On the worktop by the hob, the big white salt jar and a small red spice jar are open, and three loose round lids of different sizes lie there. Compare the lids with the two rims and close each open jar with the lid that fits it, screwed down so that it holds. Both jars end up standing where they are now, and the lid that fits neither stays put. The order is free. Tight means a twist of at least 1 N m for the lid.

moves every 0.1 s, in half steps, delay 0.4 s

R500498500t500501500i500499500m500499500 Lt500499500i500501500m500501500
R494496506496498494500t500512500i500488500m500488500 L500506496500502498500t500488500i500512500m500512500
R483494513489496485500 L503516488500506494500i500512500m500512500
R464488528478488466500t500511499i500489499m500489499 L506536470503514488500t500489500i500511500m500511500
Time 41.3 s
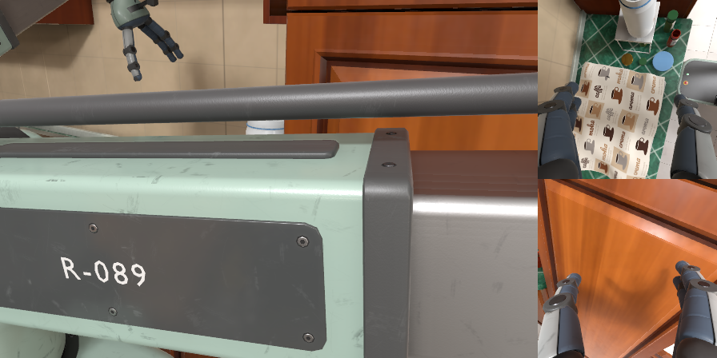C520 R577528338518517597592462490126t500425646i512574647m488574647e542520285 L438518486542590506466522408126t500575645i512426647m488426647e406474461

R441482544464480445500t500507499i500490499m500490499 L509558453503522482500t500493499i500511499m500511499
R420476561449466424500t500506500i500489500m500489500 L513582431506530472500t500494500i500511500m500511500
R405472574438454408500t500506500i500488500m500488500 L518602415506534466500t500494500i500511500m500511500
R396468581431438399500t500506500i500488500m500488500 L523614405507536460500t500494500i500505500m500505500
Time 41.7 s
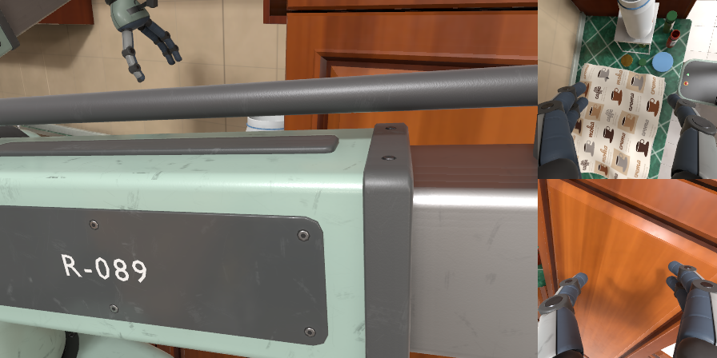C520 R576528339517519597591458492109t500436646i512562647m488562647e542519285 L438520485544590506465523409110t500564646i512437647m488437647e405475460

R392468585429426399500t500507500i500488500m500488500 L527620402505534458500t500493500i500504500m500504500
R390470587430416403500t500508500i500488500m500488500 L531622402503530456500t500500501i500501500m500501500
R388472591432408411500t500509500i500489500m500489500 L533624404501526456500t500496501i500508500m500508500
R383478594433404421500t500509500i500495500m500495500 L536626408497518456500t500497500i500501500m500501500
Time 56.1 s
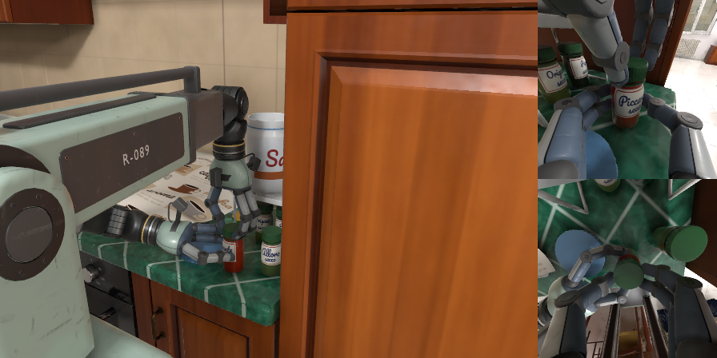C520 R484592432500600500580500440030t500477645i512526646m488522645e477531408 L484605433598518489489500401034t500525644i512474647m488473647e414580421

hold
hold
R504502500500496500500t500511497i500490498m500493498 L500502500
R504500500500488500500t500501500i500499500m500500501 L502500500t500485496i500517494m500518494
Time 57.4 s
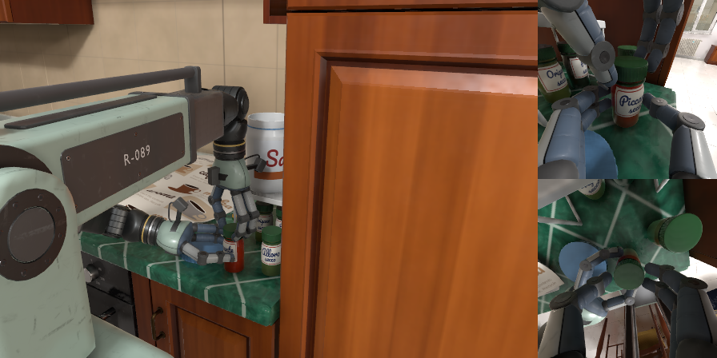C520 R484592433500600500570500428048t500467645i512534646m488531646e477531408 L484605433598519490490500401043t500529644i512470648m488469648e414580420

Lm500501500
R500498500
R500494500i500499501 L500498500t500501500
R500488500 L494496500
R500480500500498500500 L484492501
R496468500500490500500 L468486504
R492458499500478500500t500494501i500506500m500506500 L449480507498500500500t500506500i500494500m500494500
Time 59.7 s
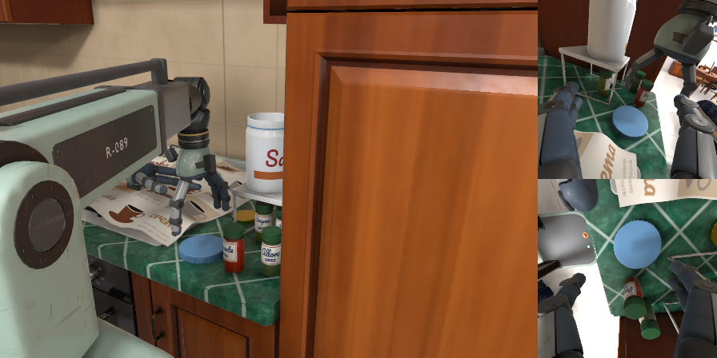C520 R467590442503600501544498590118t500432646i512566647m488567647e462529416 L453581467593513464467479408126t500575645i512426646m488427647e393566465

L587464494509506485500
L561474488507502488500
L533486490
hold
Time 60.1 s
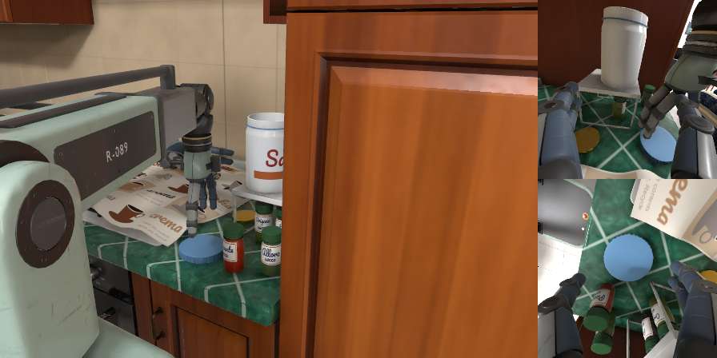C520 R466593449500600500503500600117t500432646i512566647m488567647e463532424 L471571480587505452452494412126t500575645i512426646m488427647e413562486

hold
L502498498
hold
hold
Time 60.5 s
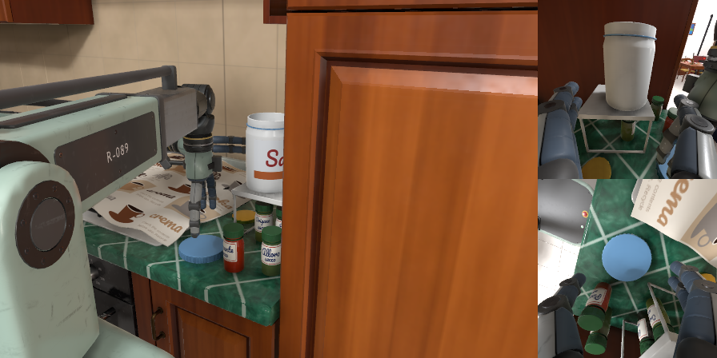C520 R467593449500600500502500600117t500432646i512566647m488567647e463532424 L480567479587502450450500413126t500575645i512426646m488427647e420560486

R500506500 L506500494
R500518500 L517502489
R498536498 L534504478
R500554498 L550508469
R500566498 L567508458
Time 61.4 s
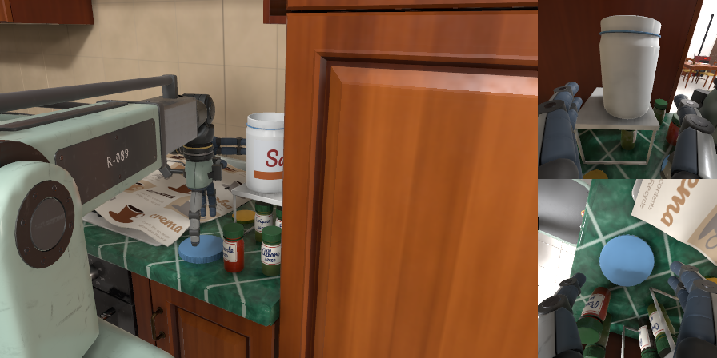C520 R466599449500600500502500600117t500432646i512566647m488567647e463536424 L487568475587502450450500413126t500575645i512426646m488427647e424561483

R500520500t500505500i500496500m500495500 L561500464t500494500i500505500m500504500
Ri500496500m500495500 L542500475t500496500i500505500m500505500
R500502500t500502500i500496500m500495500 L527498484t500497500i500505500m500505500
Rt500502500i500496500m500495500 Lt500497500i500504500m500505500
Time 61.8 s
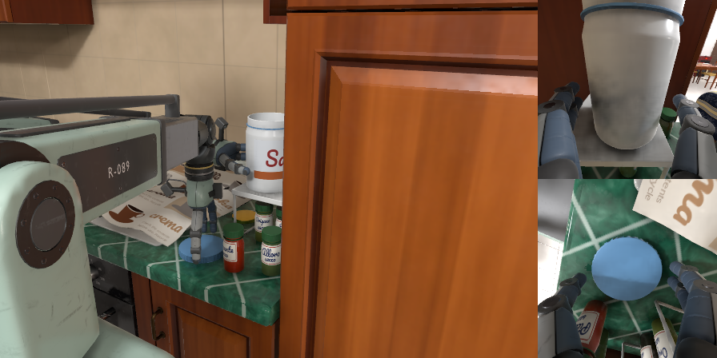C520 R466609449500600500502500600113t500434646i512564647m488564647e463544424 L499569468587502450450500413126t500572645i512429647m488429647e435562477

Rt500503500i500496500m500495500 Lt500497500i500504500m500504500
Rt500503500i500496500m500495500 Lt500497500i500504500m500505500
Rt500503500i500496500m500495500 Lt500497500i500504500m500505500
Rt500498500i500496500m500500501 Lt500497500i500504500m500505500
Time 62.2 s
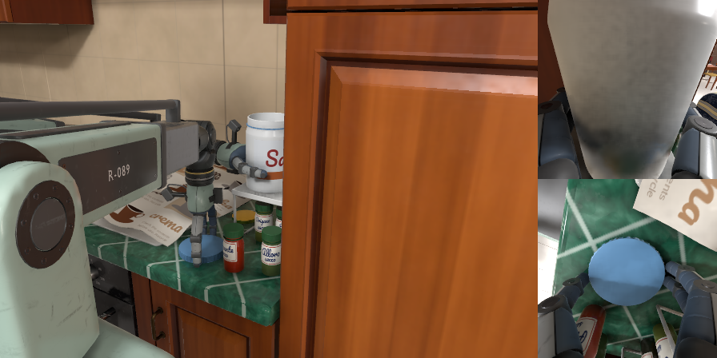C520 R466611449500600500502500600102t500439646i512559647m488557647e463546424 L507569463587502450450500413113t500566645i512436647m488436647e442562472

Ri500496500m500501500 Lt500497500i500504500m500505500
Rt500506500i500497500m500495500 Lt500497500i500504500m500505500
Rt500518501i500491501m500487500 Lt500497500i500504500m500505500
Rt500528500i500484501m500480500 Lt500496500i500504500m500505500
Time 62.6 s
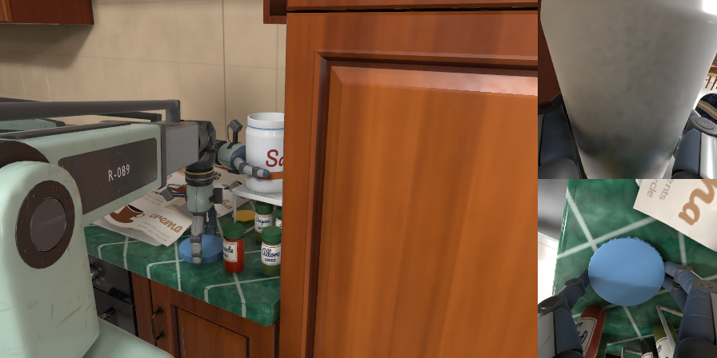C520 R466611449500600500502500600098t500440646i512556647m488555646e463546424 L507569463587502451450500413105t500563645i512440647m488441647e442562472

Rt500528500i500480501m500479500 Lt500496500i500505500m500505500
Rt500528499i500478500m500477500 Lt500501500i500505500m500505500
Li500505500m500501500
Rm500477499 Li500505500
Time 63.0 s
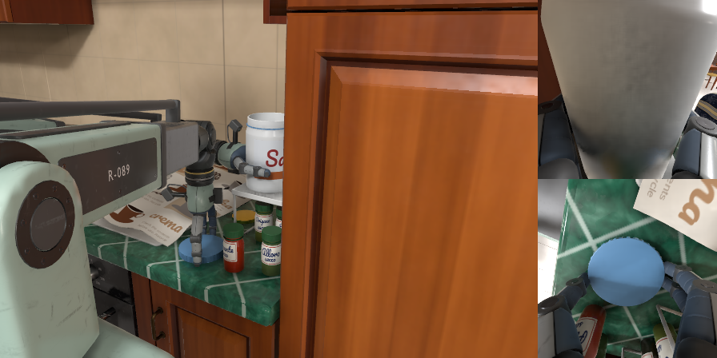C520 R466611449500600500502500600095t500442646i512554647m488553647e463546424 L507569463587502451451500413096t500559646i512444647m488446647e442562472

Lt500492500i500503500m500505500
Lt500480500i500510500m500512500
Lt500471499i500517500m500520499
Lt500474499i500520499m500521499
Lt500478500i500521499m500522499
R500496500 Lm500523499
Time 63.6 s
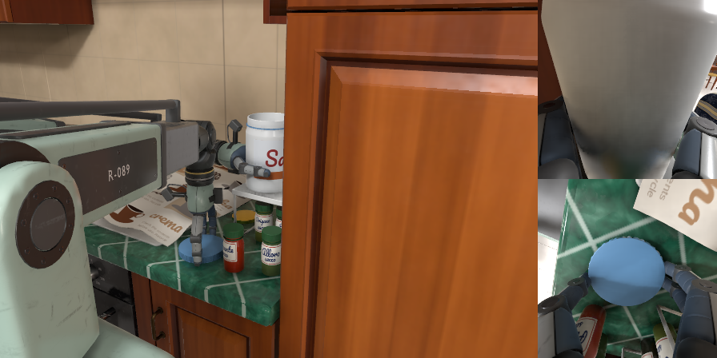C520 R466611449500600500502500600094t500443646i512554647m488553647e463546424 L507569463587502451451500413092t500559645i512450647m488450646e442562472

R500488500
R500474498500496500500 L500496500
R500446496500486500500 L500492500
R501416492502472500500 L500488498
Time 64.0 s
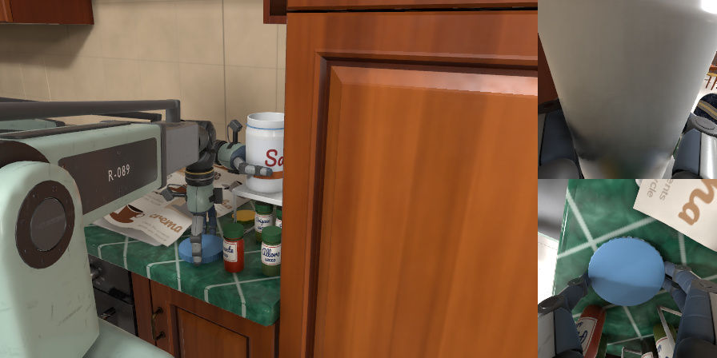C520 R466611449500600500502500600094t500443646i512554647m488553647e463546424 L507569463587502451451500413083t500551645i512450646m488450646e442562472

R501384488502452498500 L498484494
R503360484502434498500 L497482488
R505342480502420496500 L493486481
R507334478502410496500 L492488477
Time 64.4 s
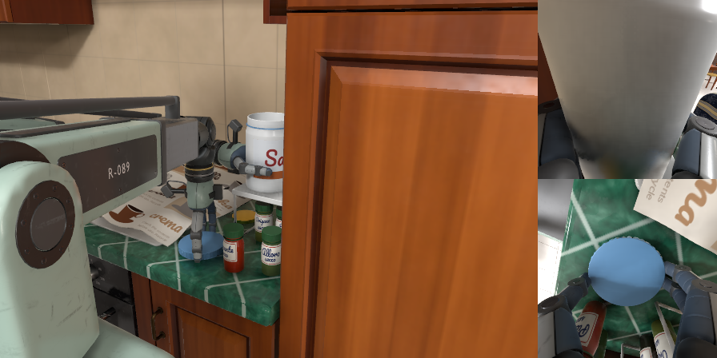C520 R466608449500600500500500600094t500443646i512554647m488553647e463544424 L507569463587502451451500413084t500552645i512450646m488450646e442562472

R511330479500404494500 L490492477
R513328483501400492500 L491494479
R515330491499394492500
R520334499497390492500
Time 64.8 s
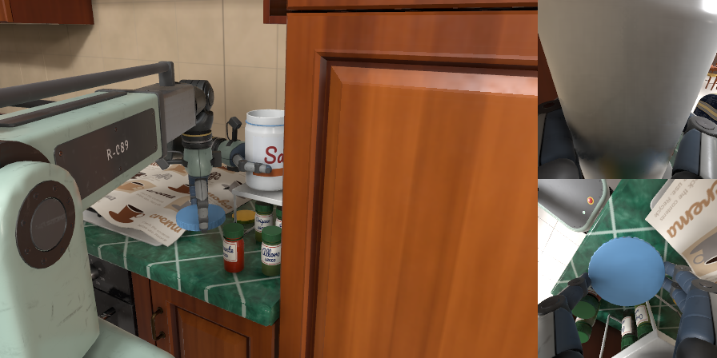C520 R467588447501600502469499595094t500443646i512554647m488553647e463527421 L506567462587501451451500413084t500552645i512450646m488450646e441560471

R527344510495382492500
R541358521493378491500
R554384536492374493500
R569412549490372497500
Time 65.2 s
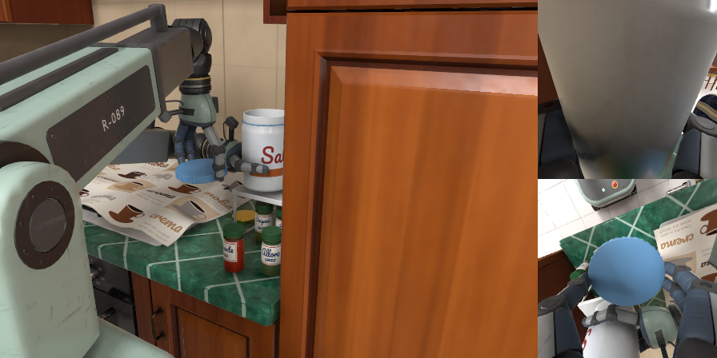C520 R469561444503600504424500566094t500443646i512554647m488553647e464505418 L505566459587501451451500413084t500552645i512450646m488450646e440560468

R582444560490372501500
R590470566492374503500 L500498498500500502500
R588490566494384504500
R580502560496398506500
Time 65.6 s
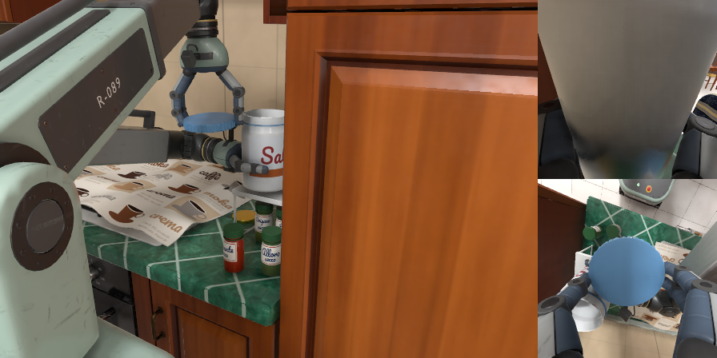C520 R474538447505600503400505506094t500443646i512554647m488553647e468486422 L505566459587501451451500413084t500552645i512450646m488450646e440560468

R563506546498422504500
R542506531498446504500 L498496500
R523502518
R510500507500488500500
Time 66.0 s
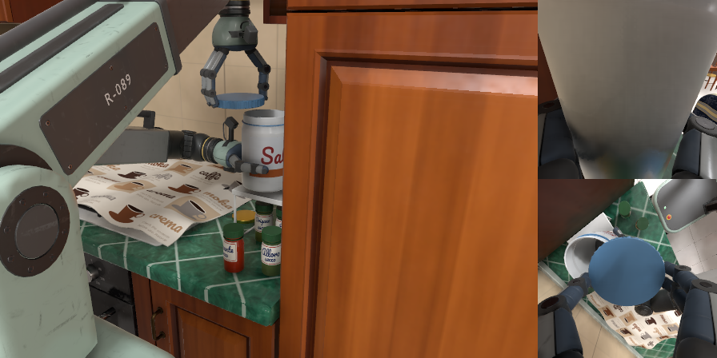C520 R488531457502600501419502441094t500443646i512554647m488553647e481479434 L505567459587502451451500413084t500552645i512450646m488450646e440560467

hold
hold
hold
R504502496
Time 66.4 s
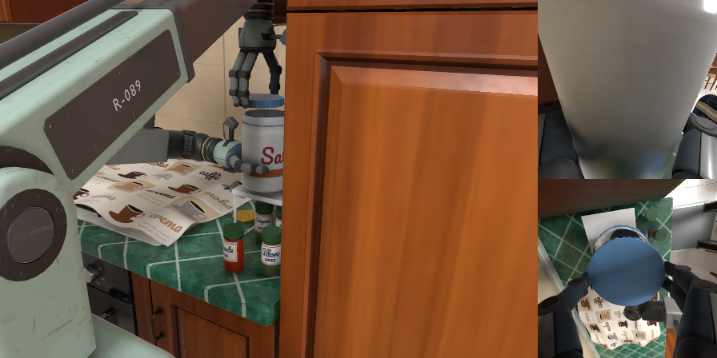C520 R496532463500600499446499416094t500443646i512554647m488553647e489479441 L505567459587502451451500413084t500552645i512450646m488450646e440560467

R508504495
R515512491
R519518491
R515522491
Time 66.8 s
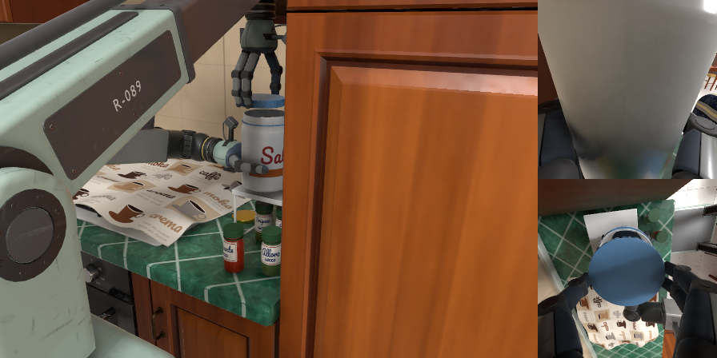C520 R497532464500600500447500415094t500443646i512554647m488553647e490479441 L505567459587502451451500413084t500552645i512450646m488450646e440560468

R508524495
R502524496
R500524498
R500520498
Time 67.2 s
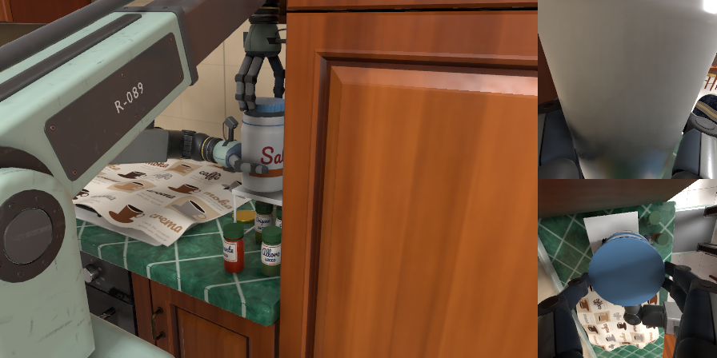C520 R499535462500600500447500415094t500443646i512554647m488553647e492482440 L505567459587502451451500413084t500552645i512450646m488450646e440560468

R500514500
hold
hold
hold
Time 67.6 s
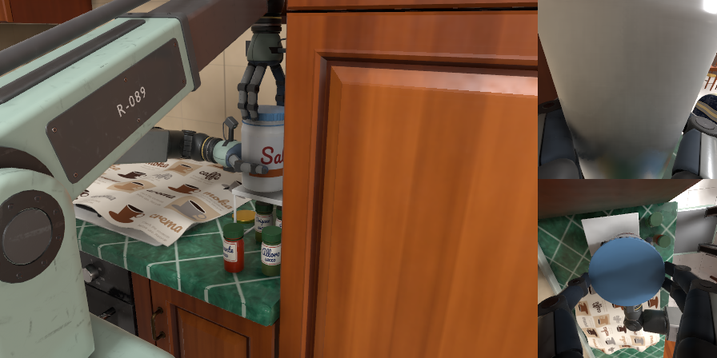C520 R500539462500600500447500415094t500443646i512554647m488553647e492485440 L505567459587502451451500413084t500552645i512450646m488450646e440560468

R500504498500524500500
R500504498500552500500
R500504498500588500500
R500504500500612500500
R500504500500628500500
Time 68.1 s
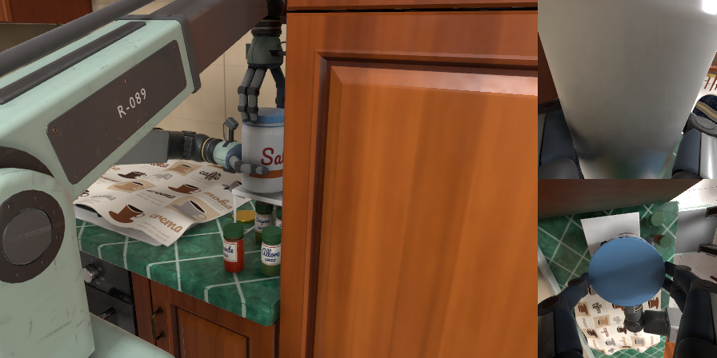C520 R500539462500600500447500415094t500443646i512554647m488553647e492486440 L505567459587502450450499413084t500552645i512450646m488450646e440560468

R500504500500636500500
R500504500500638500500
R500504498500638500500
R500504498500638500500
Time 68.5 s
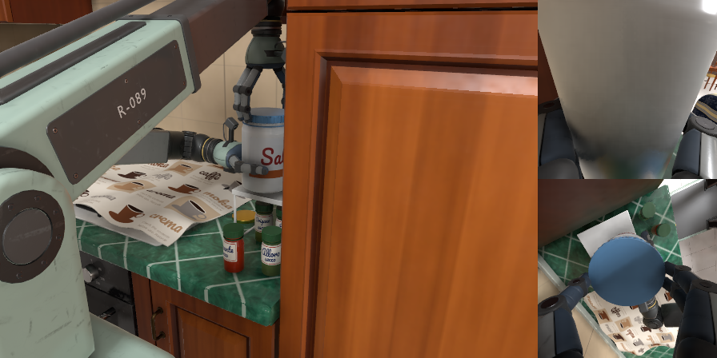C520 R500539462500600500420500440094t500443646i512554647m488553647e492486440 L505567459587502450450500413084t500552645i512450646m488450646e440560468

R500504498500638500500
R500504498500638500500
R500504498500638500500
R500504498500638500500
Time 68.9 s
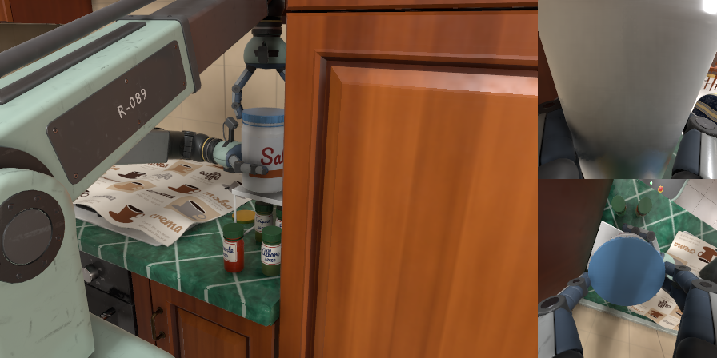C520 R500540463500600500400500510094t500443646i512554647m488553647e492486440 L505567459587501450450500413084t500552645i512450646m488450646e440560468

R500504498500638500500
R500504498500638500500
R500504498500638500500 L500494498
R500504498502640500500
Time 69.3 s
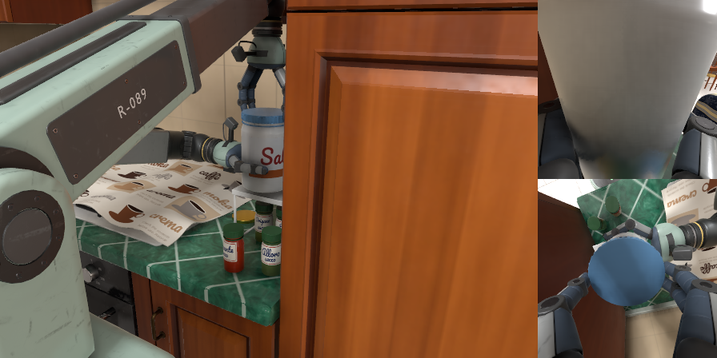C520 R500540463500600500433500575094t500443646i512554647m488553647e492486440 L505567459587501450450500413084t500552645i512450646m488450646e440560468

R500504498502640500500
R500504498502638498500
R500504498500638500500
R498504498500638498500
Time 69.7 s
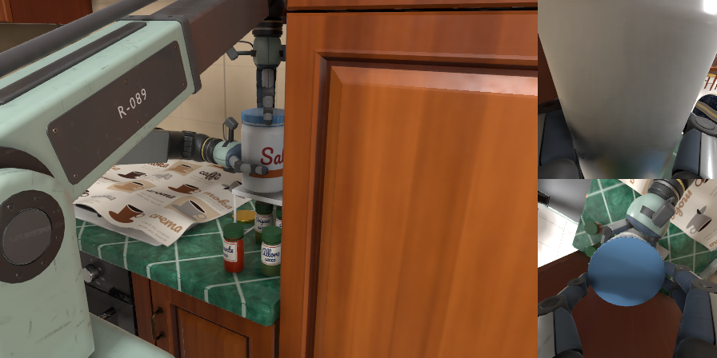C520 R500540463500600499502501600094t500443646i512554647m488553647e493486440 L505567459587501450450500413084t500552645i512450646m488450646e440560468

R498504498500638500500
R498504498500638498500
R498504498502636498500
R498504498500626498500
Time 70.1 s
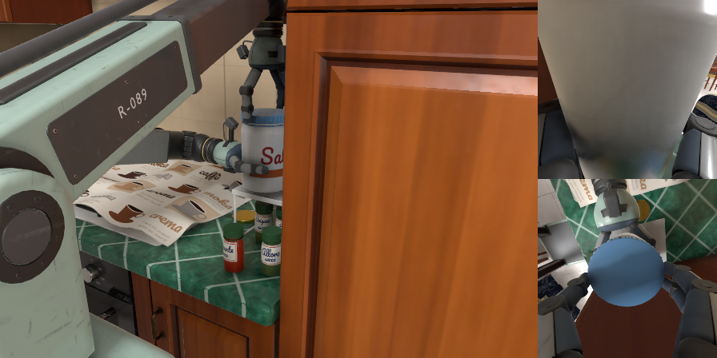C520 R500540462500600500570500572094t500442646i512553647m488553647e493486440 L505567459587501450450500413084t500552645i512450646m488450646e440560468

R498504498500614500500
R500504498500598500500
R502504498500588500500i500481499
R502504498500576498500 Li500518500m500519499
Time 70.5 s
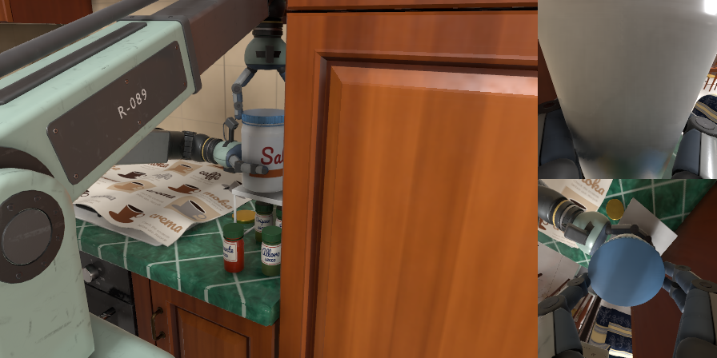C520 R500540462500600500600500505094t500442646i512553647m488553646e493486440 L505567459587501450450499413084t500552645i512450646m488450646e440560468

R502502498500566498500
R502502498500548498500
Lt500477500i500515500m500516499
hold
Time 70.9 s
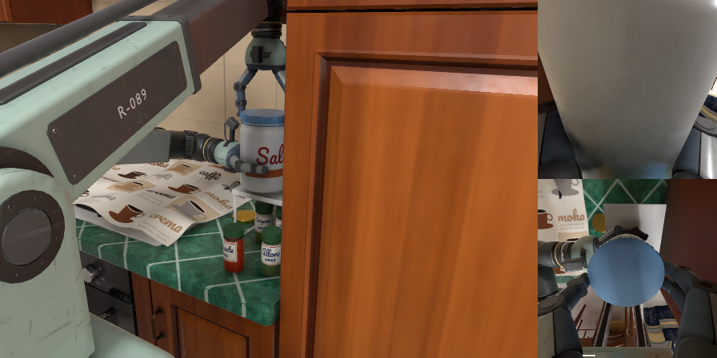C520 R500540462500600500588500452094t500442645i512553647m488552646e492486439 L505567459586501448448498414081t500551645i512453646m488454646e441560469

hold
hold
R502500498498506500500t500522500i500486500m500484500
R502498498498498500500t500507501i500495501m500494501
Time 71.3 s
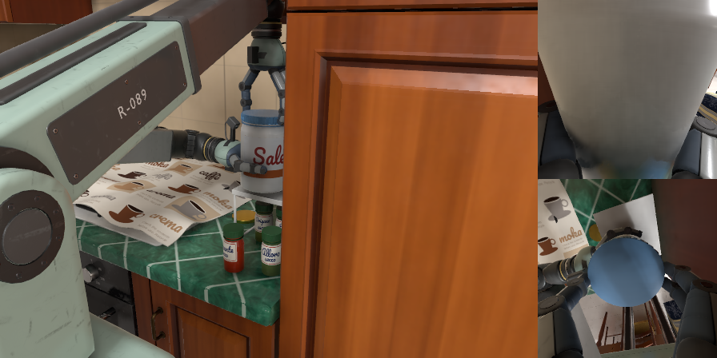C520 R500540462500600500574500433094t500442645i512553647m488552646e492487439 L505567459584501446446499416081t500553645i512454646m488455646e441560470

Rt500499500i500501500m500501500
R500496498500502500500t500497500i500503500m500503500
R500496498t500496500i500505500m500505500
R500492498t500490500i500513500m500513500
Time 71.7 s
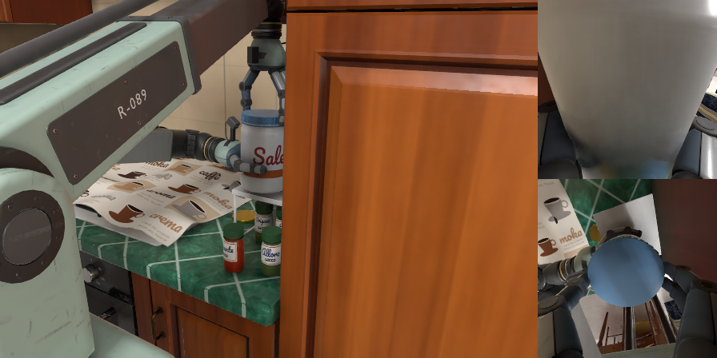C520 R500540462500600500574500433094t500441645i512553647m488552646e492487439 L505567459584502446446499416081t500553645i512454646m488455646e441560470

R500486498t500492500i500510500m500511500
R498476496502500498500t500497500m500507500
R489464487510494497500t500502501
R478454476521486493500
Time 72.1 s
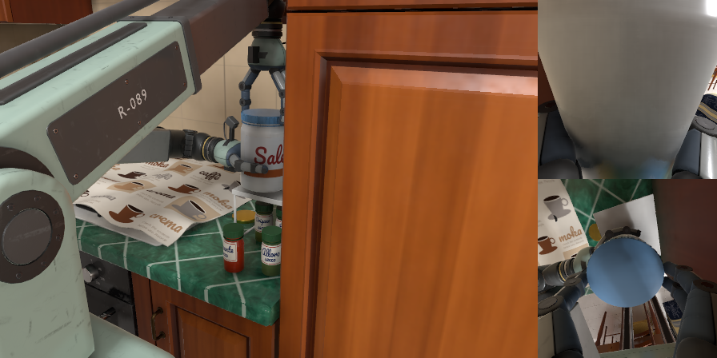C520 R500540462500600500575500434103t500436645i512557647m488556647e492487439 L505566459586502450450500414081t500552645i512453646m488454646e440560468

R458450463537476487500t500502500 L504498504
R439454452554464480500 L505498510
R422466445568452473500 L509498519
R411480446575446465500 L511500521
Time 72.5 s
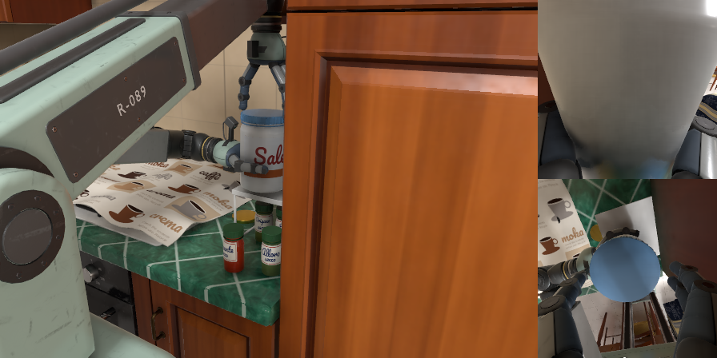C520 R499537461501600503576501434116t500432646i512565647m488566647e492484438 L505567459587502450450500413081t500552645i512453646m488454646e440560467

R411492452573446461500 L511502519
R421500460565452460500 L509506515
R438502472550462467500 L505508508
R455502481534474476500 L502508504
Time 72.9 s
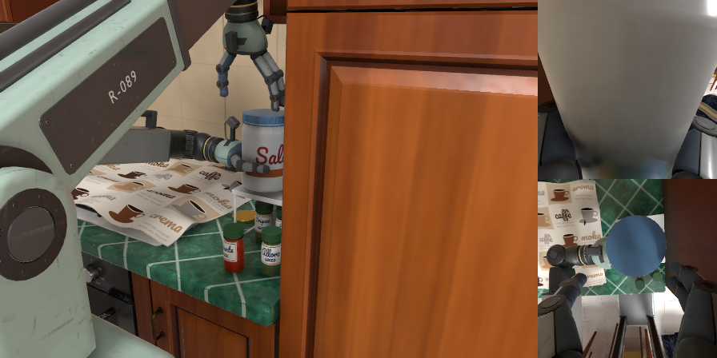C520 R490530455508594532588509452115t500433645i512565647m488566647e481482418 L506567461587502450450500413081t500552645i512453646m488454646e441560469

R475500490519486485500
L500502500
R496500498 L500502500
hold
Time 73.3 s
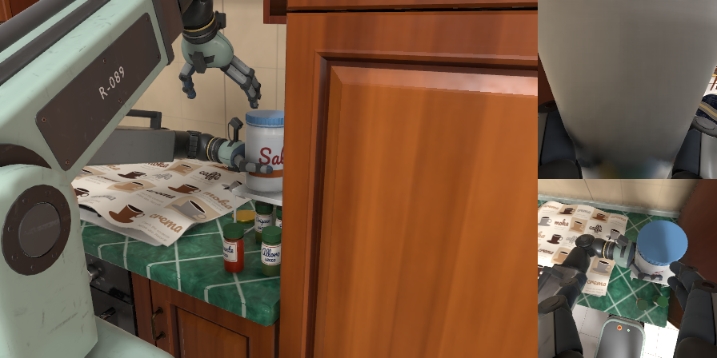C520 R478530450513575564598501479115t500433645i512565647m488566647e466493390 L507568463587502450450500413081t500552645i512453646m488454646e442561472

hold
hold
Lt500488501i500508500m500508500
L500498500t500499500i500500501m500500501
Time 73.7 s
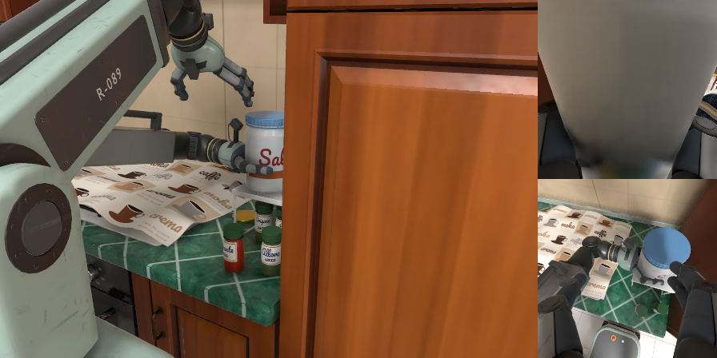C520 R476530449514571569598498483115t500433645i512565647m488566647e463496384 L507568463587502450450500413081t500552645i512453646m488454646e442562472

Lt500502500i500498500m500498500
Lt500503500i500497500m500497500
Lt500510500i500489500m500488500
Lt500521499i500475499m500474499
Lt500521499i500476499m500477500
Lt500510500i500488500m500488500
Li500496500m500496500
Lt500499501
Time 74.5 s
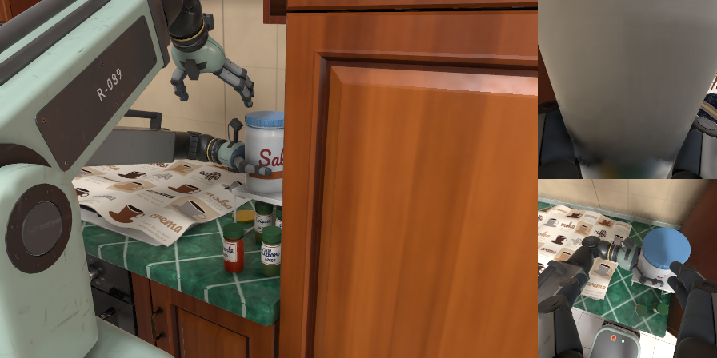C520 R476530449514571569598498483115t500433645i512565647m488566647e463496384 L507569463587502451451500413093t500558645i512448647m488449647e442561472

L494498504t500499501
L483498509
L467498520
L450498529t500499500i500501500
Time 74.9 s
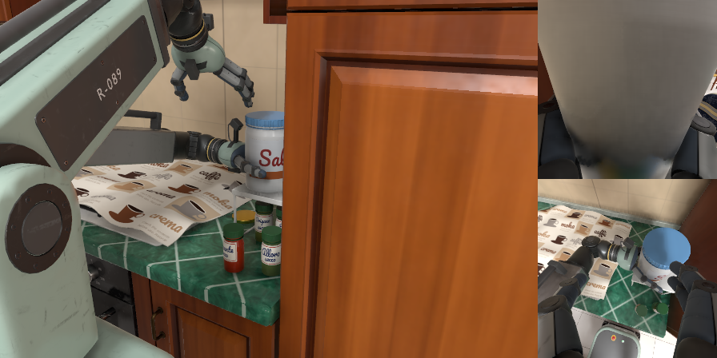C520 R476530449514571569598498483115t500433645i512565647m488566647e463496384 L507568463587502451451500413126t500576645i512426646m488426647e442561472

L433494540
L419490547
L410482550
L406476554
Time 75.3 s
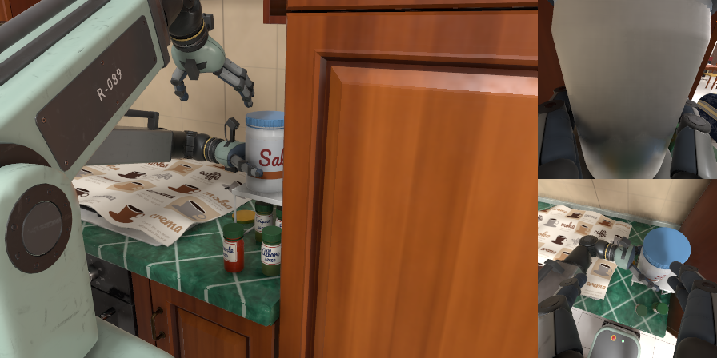C520 R476530449514571569598498483115t500433645i512565647m488566647e463496384 L503568465587502451451500413126t500575646i512426646m488426647e439561474

L410472552
L419470547
L437474536
L456478525
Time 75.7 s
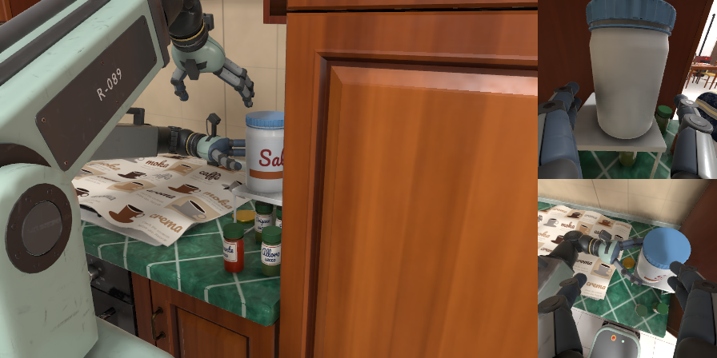C520 R476530449514571569598498483115t500433645i512565647m488566647e463496384 L491567472587502451451500413126t500575645i512426646m488426647e431560479

hold
L490492505
hold
hold
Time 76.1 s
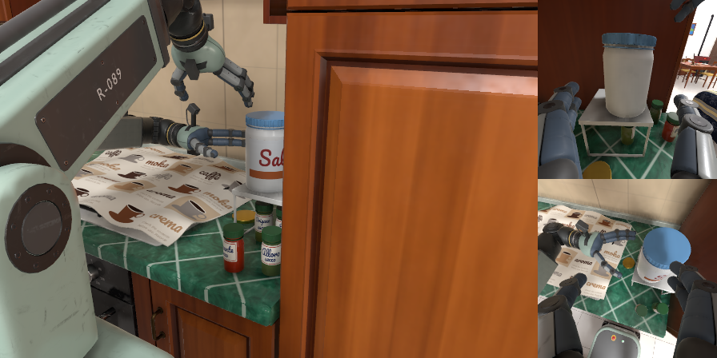C520 R476530449514571569598498483115t500433645i512565647m488566647e463496384 L479563479587502451451500413126t500575645i512426646m488426647e419557485

hold
hold
hold
hold
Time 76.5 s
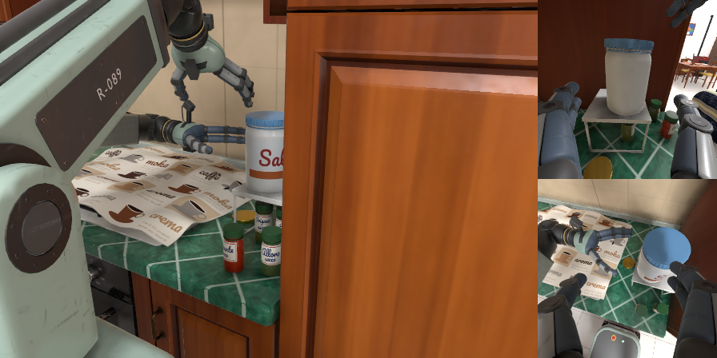C520 R476530449514571569598498483115t500433645i512565647m488566647e463496384 L477562481587502451451500413126t500575645i512426646m488426647e417556487

hold
hold
hold
hold
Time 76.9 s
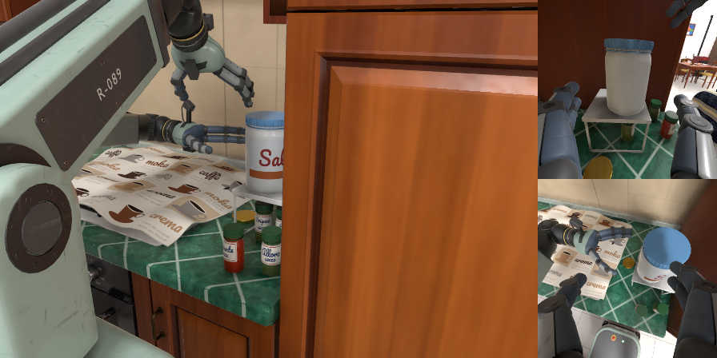C520 R476530449514571569598498483115t500433645i512565647m488566647e463496384 L477562481587502451451500413126t500575645i512426646m488426647e417556487

hold
hold
hold
hold
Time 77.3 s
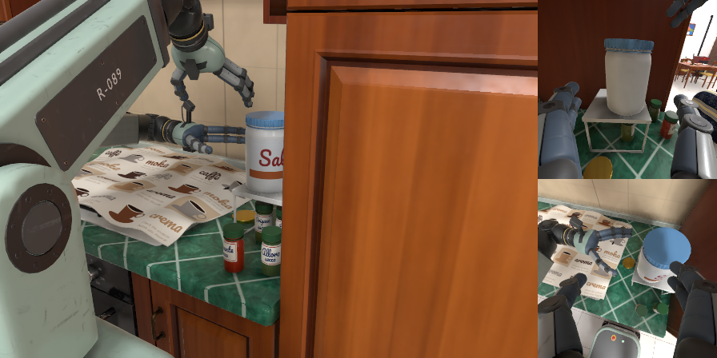C520 R476530449514571569598498483115t500433645i512565647m488566647e463496384 L477562481587502451451500413126t500575645i512426646m488426647e417556487

done
